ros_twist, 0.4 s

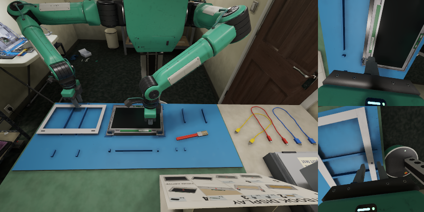R 378 -454 54, -1 0 -100, -100 9 1, 36. L 572 -69 88, 1 1 -100, -100 10 -1, 0. Base. Camera 989 -106 640, -68 12 -72, 13 99 5

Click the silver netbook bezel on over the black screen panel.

right_twist: {linear: {x: -0.002, y: 0.001, z: -0.033}, angular: {x: 0.00, y: 0.00, z: 0.00}}
right_gripper: {position: 0.036}
left_twist: {linear: {x: 0.000, y: 0.000, z: 0.000}, angular: {x: 0.00, y: 0.00, z: 0.00}}
left_gripper: {position: 0.000}
cmd_vel: {linear: {x: 0.000, y: 0.000}, angular: {z: 0.000}}
